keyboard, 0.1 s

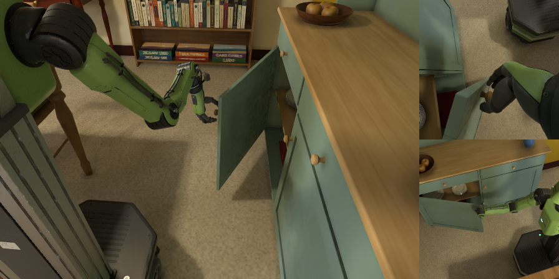R 26 652 964, 71 61 36, -35 74 -57, 48, tips 15 15 125, 21 78 126, 4 78 125, -13 78 122. Camera 1232, 0 64 77, 100 0 0

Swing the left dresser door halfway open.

> a8 r6 s10 i2 q1 l1 x1
